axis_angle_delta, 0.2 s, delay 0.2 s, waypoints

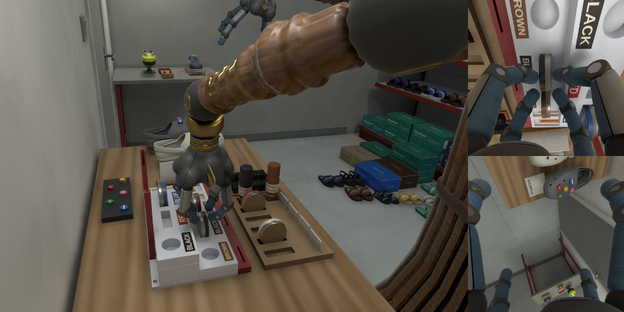R 592 -475 414, 37 -17 -91, 67 -63 39, 195, tips 0 -110 179, 109 0 179, 0 109 179, -109 0 179. L 697 91 84, 4 -13 -99, 51 86 -9, 34, tips 0 28 177, 26 -3 177, 2 -26 176, -26 3 177. Camera 646 774 531, -3 -91 -40, -100 2 3

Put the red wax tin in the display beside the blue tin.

right position: 0.0 0.0 0.0; thumb: 0.0 0.0 0.0; index: 0.0 0.0 0.0; middle: 0.0 0.0 0.0
left position: -0.3 -0.2 5.1; rotation: 0.01 0.32 0.95 13.8; gripper: 4.1; thumb: 0.0 0.3 0.2; index: 0.3 0.2 0.2; middle: -0.2 -0.4 0.2; ring: -0.4 -0.1 0.1
